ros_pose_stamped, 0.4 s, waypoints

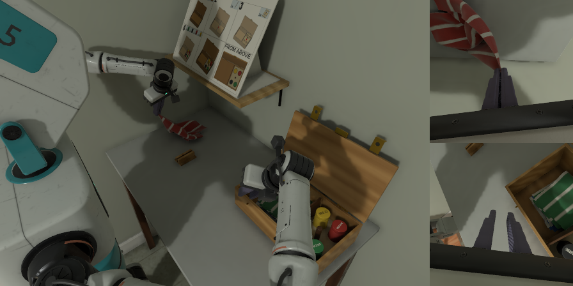R 495 -139 184, 1 56 -83, 73 -57 -38, 23. L 490 433 169, -6 48 -88, -98 -21 -5, 2. Base. Camera 143 -538 818, 41 65 -64, 82 -58 -5
right_pose: {position: {x: 0.4953, y: -0.1387, z: 0.1837}, orientation: {x: -0.877, y: -0.381, z: -0.119, w: 0.266}}
right_gripper: {position: 0.0230}
left_pose: {position: {x: 0.4901, y: 0.4329, z: 0.1689}, orientation: {x: -0.758, y: 0.603, z: 0.177, w: 0.173}}
left_gripper: {position: 0.0016}
base: {forward: 0.0000, left: 0.0000, turn_left: 0.000}

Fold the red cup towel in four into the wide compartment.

right_pose: {position: {x: 0.4880, y: -0.1359, z: 0.1831}, orientation: {x: -0.850, y: -0.410, z: -0.145, w: 0.297}}
left_pose: {position: {x: 0.4780, y: 0.4173, z: 0.2230}, orientation: {x: -0.750, y: 0.610, z: 0.181, w: 0.179}}
left_gripper: {position: 0.0000}
